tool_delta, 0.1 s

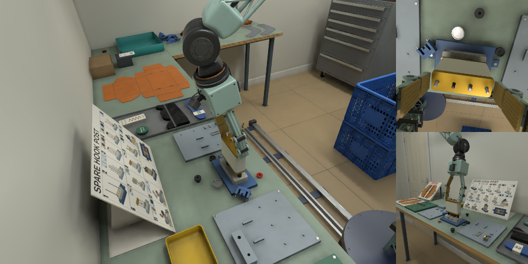R 71 497 586, 23 97 9, -35 0 94, 120. Base. Camera 647, -5 61 79, 100 8 0

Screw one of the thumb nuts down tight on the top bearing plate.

R495500482500500500500 B500500500
